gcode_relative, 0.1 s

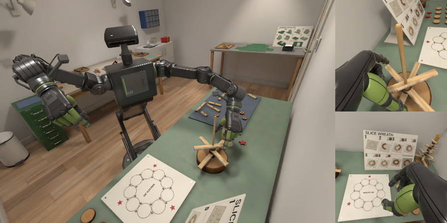R 521 -299 378, 1 43 -90, 100 0 1, 18, tips 15 23 124, 15 70 125, 6 43 75, -10 40 66, -21 39 60. L 666 186 152, -15 -39 -91, -91 42 -3, 72, tips 15 12 123, 15 -106 124, 6 -43 74, -10 -40 66, -21 -39 60. Base. Camera 1044 -236 671, -76 35 -55, 47 88 -9

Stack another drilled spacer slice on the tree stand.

T1 G91 G1 X0.0 Y0.0 Z0.0 A0.0 B0.0 C0.0 S17.9
T2 G91 G1 X-2.8 Y2.9 Z-0.1 A0.0 B0.0 C0.2 S66.4
T2 M100 (thumb) 0.0 -7.7 0.3
T2 M100 (index) -0.5 5.1 0.8
